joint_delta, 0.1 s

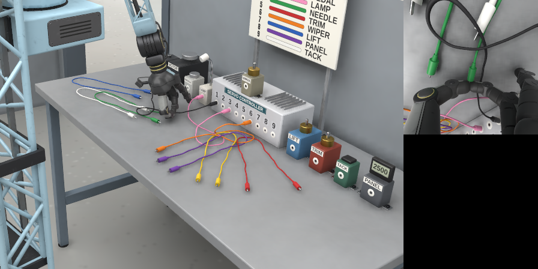R joints -36 78 -16 96 -13 0 18, 682 177 11, 24 -18 -96, 87 48 13, 0, tips 0 -12 157, 30 102 173, 0 6 160, -30 102 173. Torso joints 805. Camera -596 -1159 866, 65 61 -45, 70 -72 4

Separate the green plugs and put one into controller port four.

R513500495514516487514500t500502499i500501500m500496498r500500500
